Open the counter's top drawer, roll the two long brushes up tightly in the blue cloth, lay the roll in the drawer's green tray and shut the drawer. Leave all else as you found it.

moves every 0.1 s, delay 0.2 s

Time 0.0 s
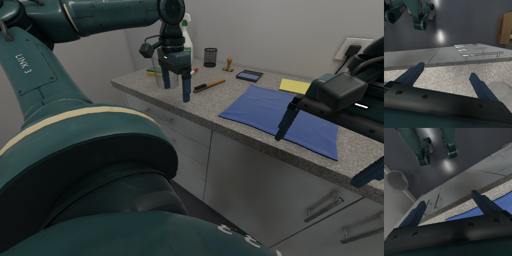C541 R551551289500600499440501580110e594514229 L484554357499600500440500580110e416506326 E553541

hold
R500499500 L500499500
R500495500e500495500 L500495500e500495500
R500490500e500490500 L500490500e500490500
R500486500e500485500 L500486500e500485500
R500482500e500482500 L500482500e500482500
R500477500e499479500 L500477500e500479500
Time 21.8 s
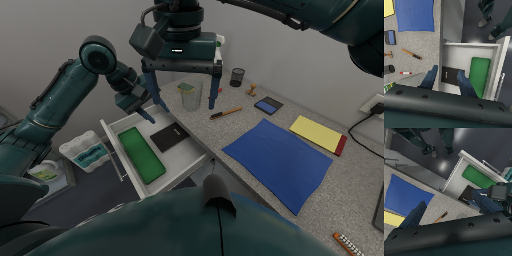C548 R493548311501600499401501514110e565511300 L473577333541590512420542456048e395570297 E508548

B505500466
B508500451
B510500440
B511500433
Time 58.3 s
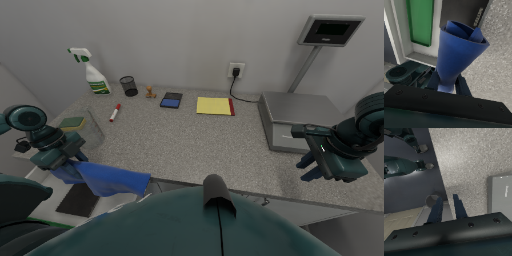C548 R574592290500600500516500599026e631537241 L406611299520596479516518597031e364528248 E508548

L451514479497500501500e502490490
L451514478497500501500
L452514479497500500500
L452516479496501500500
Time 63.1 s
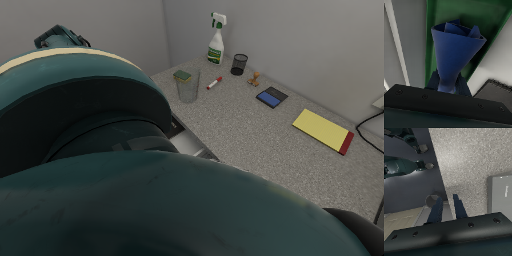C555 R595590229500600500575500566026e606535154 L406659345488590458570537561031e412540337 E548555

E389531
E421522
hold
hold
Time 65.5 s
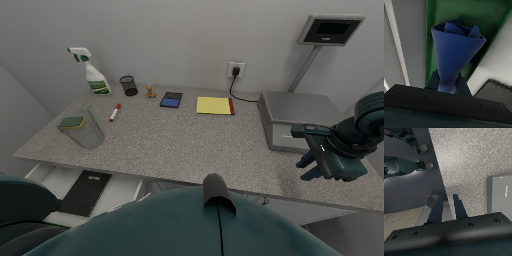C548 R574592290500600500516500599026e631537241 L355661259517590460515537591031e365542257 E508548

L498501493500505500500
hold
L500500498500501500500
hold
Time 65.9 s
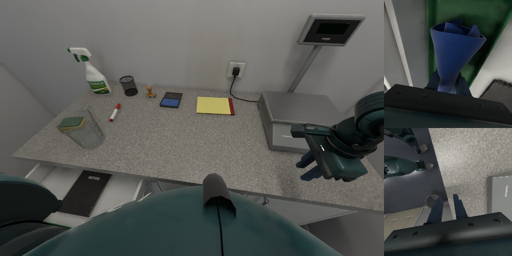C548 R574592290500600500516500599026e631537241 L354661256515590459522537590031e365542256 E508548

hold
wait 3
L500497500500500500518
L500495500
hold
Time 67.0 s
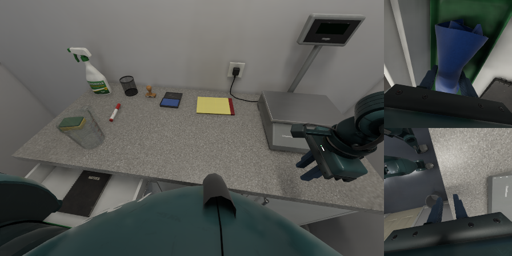C548 R574592290500600500516500599026e631537241 L354659256514590459522537590049e364539255 E508548

L497475510
L497474511
L496474511
L496478509
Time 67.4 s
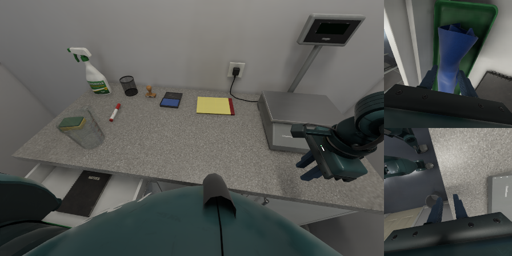C548 R574592290500600500516500599026e631537241 L353650260514590459522537590049e364533252 E508548

L497483508
L499490505
hold
hold
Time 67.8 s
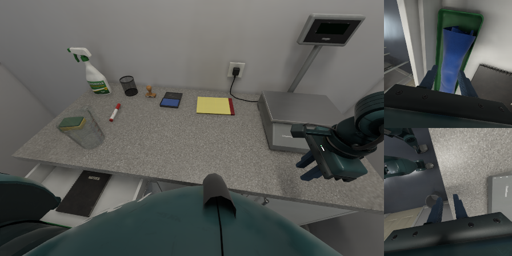C548 R574592290500600500516500599026e631537241 L352642264514590459522537590049e364529250 E508548

hold
L499492494
L498481487e501485485
L498468483
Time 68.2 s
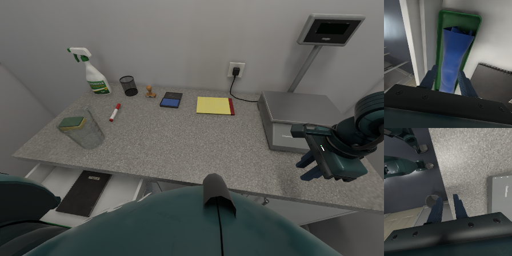C548 R574592290500600500516500599026e631537241 L352639264514590459522537590049e364528248 E508548

L498460483
L498463488
L500472495
L500485499
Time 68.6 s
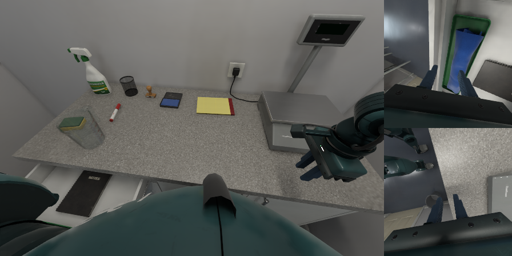C548 R574593290500600500516500599026e631538241 L350625257514590460522537590049e366516239 E508548

hold
hold
hold
B500500501
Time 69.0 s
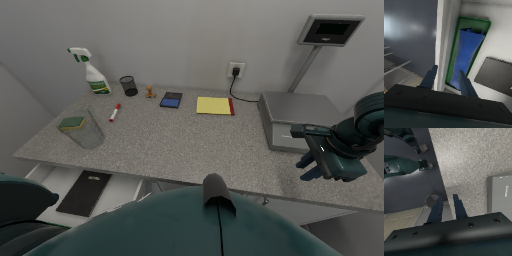C548 R574593290500600500516500599026e631537241 L350621257514590459522537590049e367514237 E508548

B498498510
B495496525
B492493542
B489491556
B488490564
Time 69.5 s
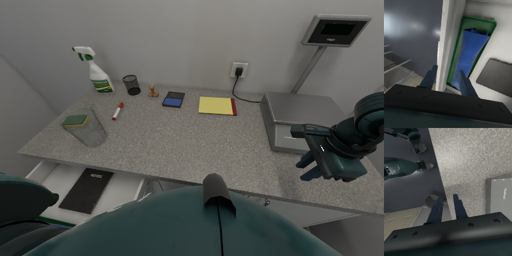C548 R574593290500600500516500599026e631537240 L350621257514590459522537590049e367514237 E508548

B488490564
B489490560
B490491551
B493494537
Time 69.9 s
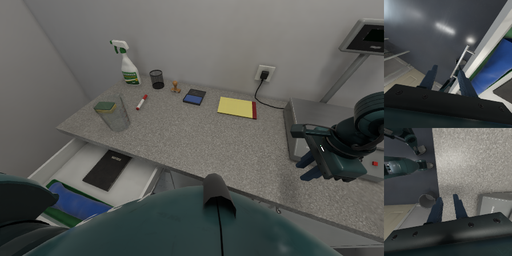C548 R574593290500600500516500599026e631537243 L350621257514590459522537590049e368514234 E508548

B497497520
B499500511
B497501517
B494501534
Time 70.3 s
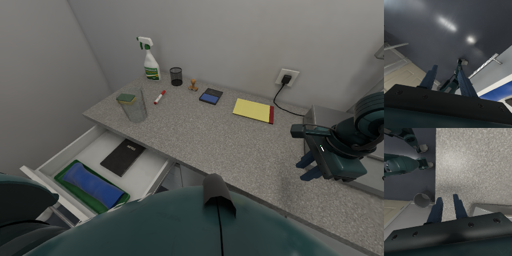C548 R574593290500600500516500599026e631538241 L350621257514590460522537590049e367514237 E508548

B491501551
B489502562
B488502566
B489501564
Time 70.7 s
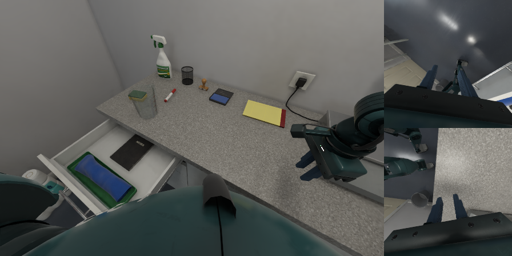C548 R574593290500600500516500599026e631537241 L350621257514590459522537590049e367514237 E508548

B490501557
B492501543
B495501526
B499500510
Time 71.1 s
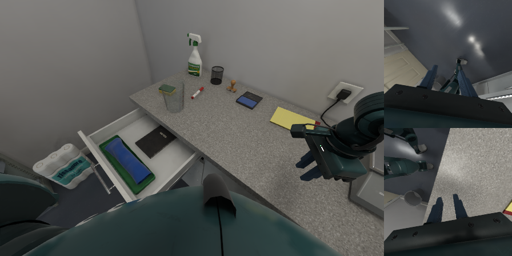C548 R574593290500600500516500599026e631537242 L350621257514590459522537590049e367514235 E508548

hold
hold
hold
hold
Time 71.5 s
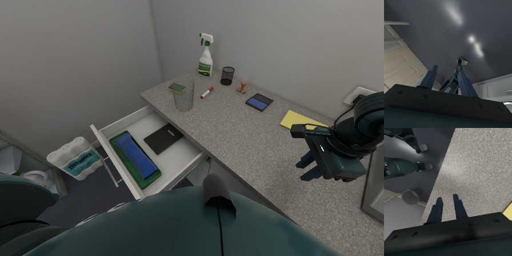C548 R574593290500600500516500599026e631537241 L350621257514590459522537590049e367514237 E508548

L507500508499492501487
L515499518497483502500
L520498526496477503500
L522498529495474503500
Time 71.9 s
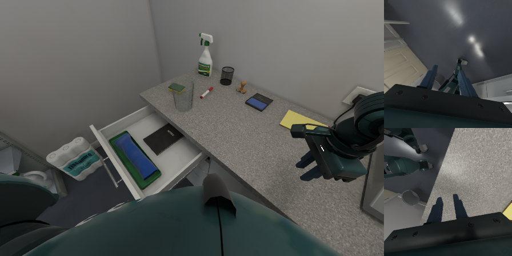C548 R574593290500600500516500599026e631537241 L353621259517590460514538591042e367515239 E508548

L523499530495474503500
L524499530495473504500
L524498531495473504500
L524498531495473503500
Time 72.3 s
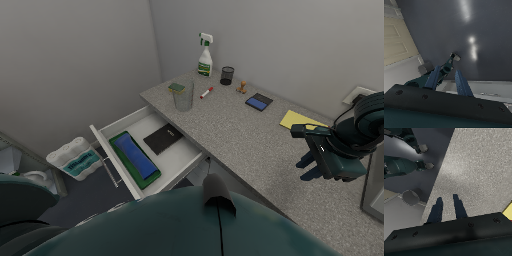C548 R574593290500600500516500599026e631537241 L361620270526588461483544588036e366518242 E508548

L523499531495473503500
L522500531495473503500
L522502530495473503500
L521504528495472504500
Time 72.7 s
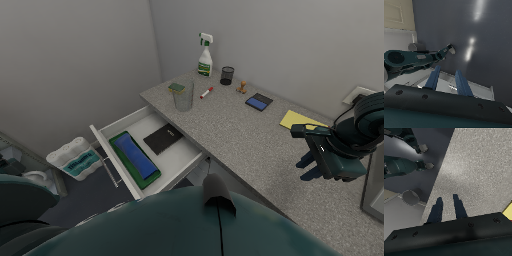C548 R574593290500600500516500599026e631537241 L371620283535587466447548570036e365522246 E508548

L520506525495472504500
L519508523495473503500
L518509521496473502500
L517511519497472502500
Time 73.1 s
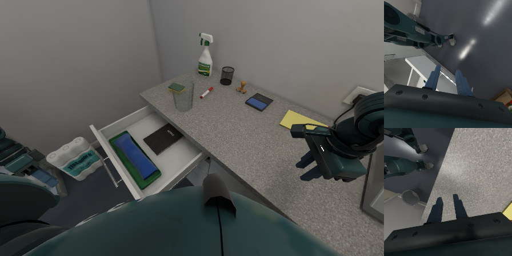C548 R574593290500600500516500599026e631537241 L380621295542587475422549539036e364527250 E508548

L515513517497472502500
L514515515497473502500
L513517513497473502500
L513518512496472502500
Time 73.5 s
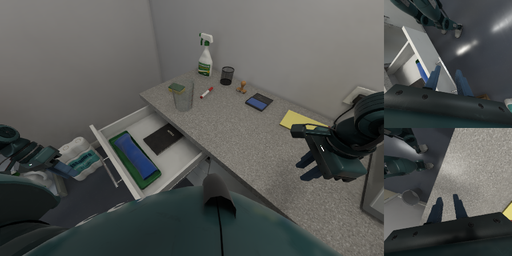C548 R574593290500600500516500599026e631537241 L388627305547588490411546497036e364530252 E508548

L512518512496472502500
L511518512497473502500
L511519511497473502500
L509521509497476502500
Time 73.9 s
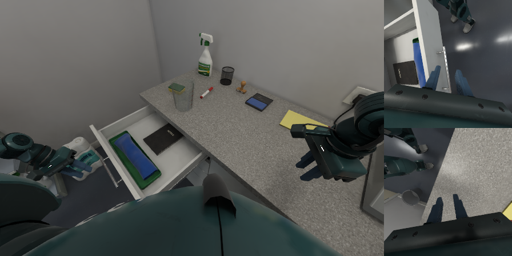C548 R574593290500600500516500599026e631537241 L393634309545589502417543463036e364532254 E508548

L506523506498485502500
L503522503
L501514501
hold
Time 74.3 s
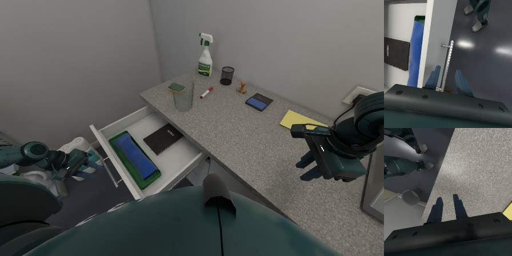C548 R574593290500600500516500599026e631537241 L397643313540591513433538437036e364537256 E508548

hold
hold
L500500500
L501501500
L504507501
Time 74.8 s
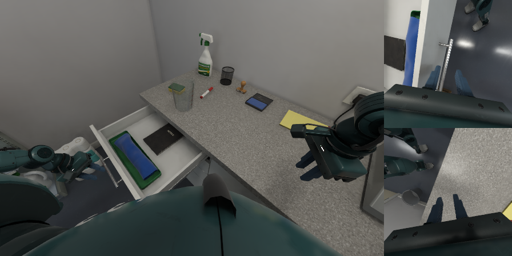C548 R574593290500600500516500599026e631537241 L398646313539591513433538436036e365539258 E508548

L507514503
L510521505500500499500
L512524505
L512523504
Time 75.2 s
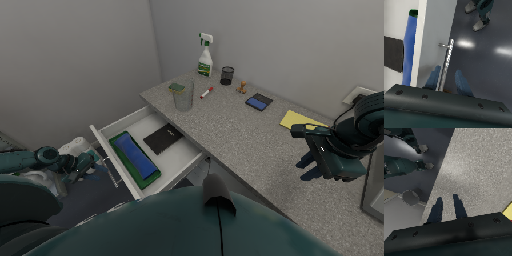C548 R574593290500600500516500599026e631537241 L400650314539591513433538436036e365542259 E508548

L509518503
L507515503
L505513502
L503508501
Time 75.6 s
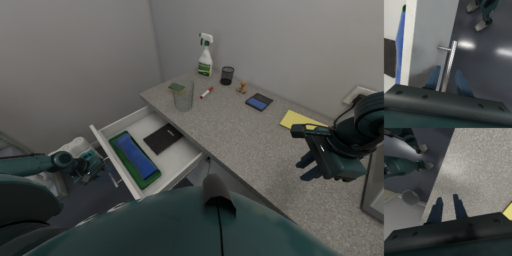C548 R574593290500600500516500599026e631537241 L404659316540591513433539436036e367551262 E508548

hold
hold
L500500500501500500471
hold
hold
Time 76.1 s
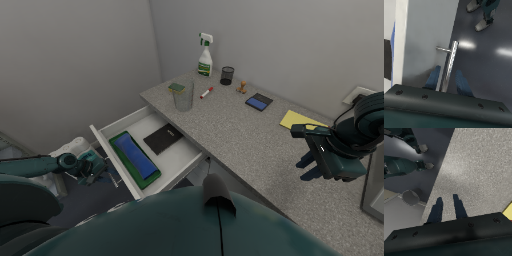C548 R574593290500600500516500599026e631537241 L405662316540591513433539436036e368554264 E508548

hold
hold
hold
hold
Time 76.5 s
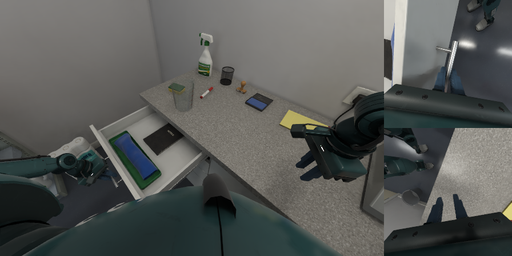C548 R574593290500600500516500599026e631537241 L406662316540591514433539437012e368554264 E508548

L500500500500500500495
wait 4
L505500504500500499500
L513500512502500498500
L526500525504500495500
L538500537507500492500
L545499543509500491500
